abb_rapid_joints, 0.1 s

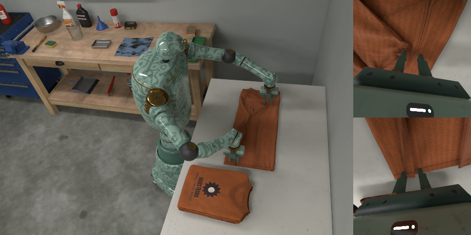R joints 75 45 -96 96 97 -84 -12, 462 -239 34, 0 1 -100, 100 0 0, 30. L joints 79 22 -94 41 111 -84 -46, 608 265 34, 0 0 -100, 100 -2 0, 30. Torso joints 353. Base. Camera 627 -1266 1486, -29 64 -71, 95 27 -14
T_ROB_R: MoveAbsJ [75.2,45.3,-95.8,95.9,97.1,-84.2,-11.7], vmax, fine, tool0;
T_ROB_R: g_MoveTo 30.4;
T_ROB_L: MoveAbsJ [78.6,22.0,-94.3,41.4,111.3,-84.0,-46.2], vmax, fine, tool0;
T_ROB_L: g_MoveTo 30.1;
Set_torso [352.6];
Set_base [0.0,0.0,0.0];

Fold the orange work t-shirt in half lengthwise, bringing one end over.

T_ROB_R: MoveAbsJ [76.3,45.7,-95.6,96.4,98.4,-85.4,-11.5], vmax, fine, tool0;
T_ROB_R: g_MoveTo 38.4;
T_ROB_L: MoveAbsJ [79.5,22.8,-94.1,42.8,111.7,-85.2,-45.2], vmax, fine, tool0;
T_ROB_L: g_MoveTo 38.1;
Set_base [0.2,-0.1,0.0];
